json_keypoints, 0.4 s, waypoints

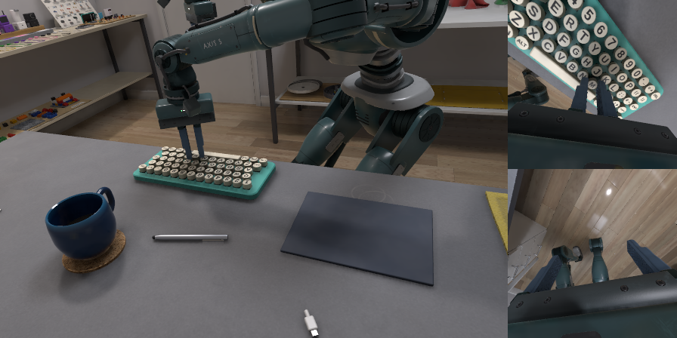R 382 -166 186, 0 0 -100, 0 -100 0, 110. L 527 132 42, 1 -1 -100, 96 -27 1, 15. Base. Camera 648 794 385, -30 -80 -52, -91 41 -10
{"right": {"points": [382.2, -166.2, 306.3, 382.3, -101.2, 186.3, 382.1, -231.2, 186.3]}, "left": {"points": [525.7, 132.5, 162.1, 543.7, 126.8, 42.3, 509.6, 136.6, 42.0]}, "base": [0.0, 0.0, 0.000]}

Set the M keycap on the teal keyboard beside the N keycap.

{"right": {"points": [382.2, -166.4, 306.2, 382.3, -101.4, 186.2, 382.1, -231.4, 186.2]}, "left": {"points": [526.7, 131.3, 162.1, 551.0, 125.0, 42.1, 502.3, 138.4, 42.2]}, "base": [-0.6, 0.2, 0.000]}
